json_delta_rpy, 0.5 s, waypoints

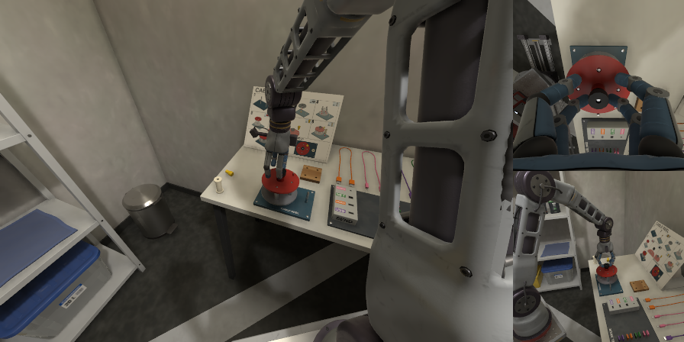R 791 26 128, 0 0 -100, 87 -49 0, 48, tips 18 -32 146, 18 32 146, -18 21 148, -18 -21 147. Base. Head -10 39. Camera 322 175 514, 77 -14 -63, -17 -98 0

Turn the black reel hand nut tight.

{"arm": {"position": {"x": 8.0, "y": -9.5, "z": -0.1}, "rotation": {"roll": 0.0, "pitch": 0.0, "yaw": -40.9}, "thumb": {"thumb_x": 0.0, "thumb_y": -0.5, "thumb_z": 0.0}, "index": {"index_x": 0.0, "index_y": -0.1, "index_z": 0.0}, "middle": {"middle_x": 0.0, "middle_y": -6.4, "middle_z": -3.0}, "ring": {"ring_x": 0.0, "ring_y": 7.6, "ring_z": -2.0}}, "base": {"forward": -0.2, "left": 0.0, "turn_left": 0.0}}
